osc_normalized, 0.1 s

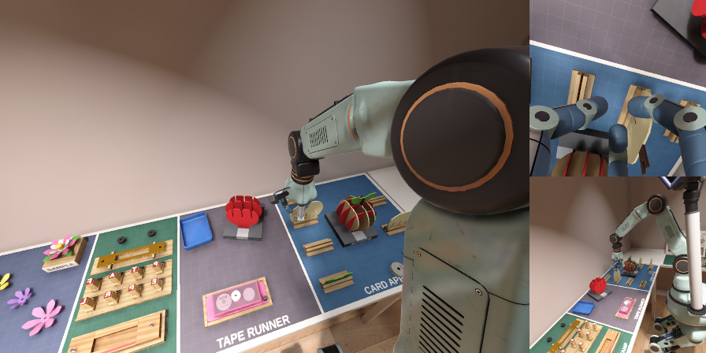R 420 -20 163, 1 0 -100, 97 -24 1, 22, tips 0 -19 146, 16 10 146, -16 10 146. Base. Camera 55 187 689, 71 -20 -68, -28 -96 0

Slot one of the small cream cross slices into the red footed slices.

[-0.057, -0.129, 0.014, 0.000, 0.002, 0.019, 0.69, 0.000, 0.000, 0.000, 0.000, 0.000, 0.000, 0.000, 0.000, 0.000, 0.000, 0.000, 0.000]
